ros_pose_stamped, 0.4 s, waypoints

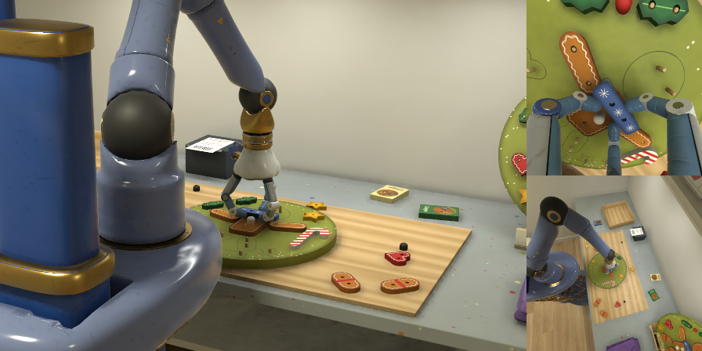R 469 -5 42, 0 0 -100, 47 -88 0, 34, tips 0 -27 132, 22 12 133, -20 11 132. Base. Camera -1008 -715 650, 86 41 -30, 43 -90 2
pose: {position: {x: 0.4685, y: -0.0048, z: 0.0417}, orientation: {x: 0.970, y: 0.245, z: 0.001, w: 0.002}}
gripper: {position: 0.0343}
thumb: {thumb_x: 0.0000, thumb_y: -0.0273, thumb_z: 0.1321}
index: {index_x: 0.0215, index_y: 0.0123, index_z: 0.1326}
middle: {middle_x: -0.0203, middle_y: 0.0115, middle_z: 0.1324}
base: {forward: 0.0000, left: 0.0000, turn_left: 0.000}

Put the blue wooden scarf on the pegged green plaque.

pose: {position: {x: 0.4686, y: -0.0047, z: 0.0375}, orientation: {x: 0.970, y: 0.245, z: 0.001, w: 0.002}}
gripper: {position: 0.0322}
thumb: {thumb_x: 0.0000, thumb_y: -0.0278, thumb_z: 0.1318}
index: {index_x: 0.0200, index_y: 0.0121, index_z: 0.1315}
middle: {middle_x: -0.0195, middle_y: 0.0120, middle_z: 0.1316}
base: {forward: 0.0001, left: 0.0000, turn_left: 0.000}
